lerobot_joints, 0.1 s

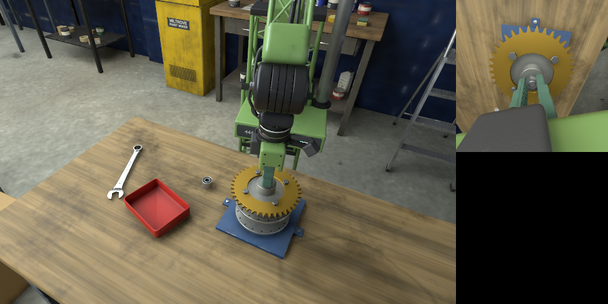R joints -7 19 126 0 35 88, 625 64 133, 0 0 -100, -99 -15 0, 18. Torso joints 547. Camera 1101 100 617, -74 -20 -64, -28 96 1
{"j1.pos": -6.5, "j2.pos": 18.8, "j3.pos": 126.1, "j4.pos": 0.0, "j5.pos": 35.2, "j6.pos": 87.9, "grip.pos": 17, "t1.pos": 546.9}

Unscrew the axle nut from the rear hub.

{"j1.pos": -6.5, "j2.pos": 18.8, "j3.pos": 126.3, "j4.pos": -0.1, "j5.pos": 35.0, "j6.pos": 68.0, "grip.pos": 0, "t1.pos": 546.8}
